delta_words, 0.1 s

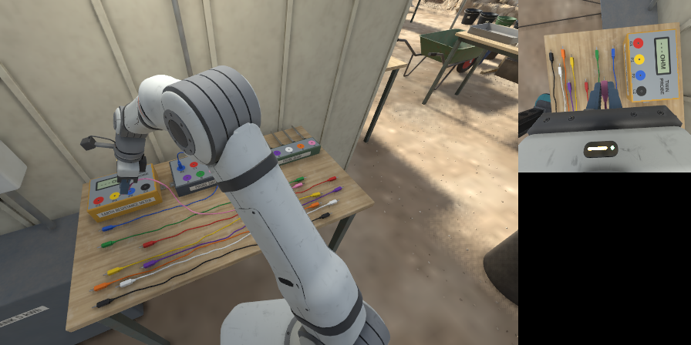R -394 523 438, -41 90 -16, -40 -1 92, 12. Base. Camera 732, 0 72 69, 100 0 0

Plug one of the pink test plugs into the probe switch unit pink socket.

R right 39 up 5 away 42 tipaway 3 tipright 8 close 12
